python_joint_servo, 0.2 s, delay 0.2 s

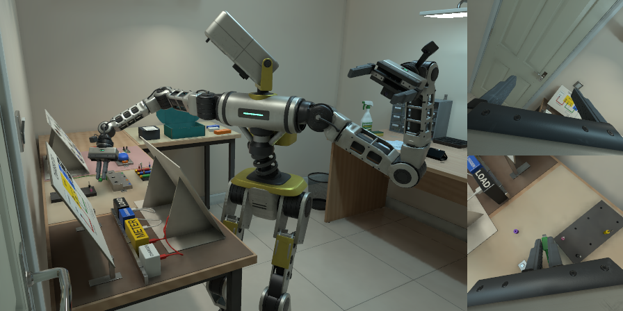R joints 84 111 -113 77 -40 55 -89, 258 -614 78, 50 30 -81, 51 -86 0, 12. L joints 11 62 63 120 -79 83 22, 339 406 513, 91 -41 -11, -34 -85 40, 110. Torso joints 425. Base. Camera 1191 522 581, -84 -46 -28, -49 87 2
right.servo_j([1.467, 1.938, -1.979, 1.347, -0.693, 0.956, -1.559])
right.gripper.move(0.012)
left.servo_j([0.187, 1.077, 1.094, 2.092, -1.373, 1.442, 0.388])
left.gripper.move(0.110)
torso.move(0.425)
base.move(0.000, 0.000, 0.000)

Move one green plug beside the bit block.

right.servo_j([1.555, 1.772, -2.257, 1.264, -0.465, 0.942, -1.888])
right.gripper.move(0.000)
left.servo_j([0.186, 1.072, 1.096, 2.095, -1.374, 1.444, 0.387])
torso.move(0.427)
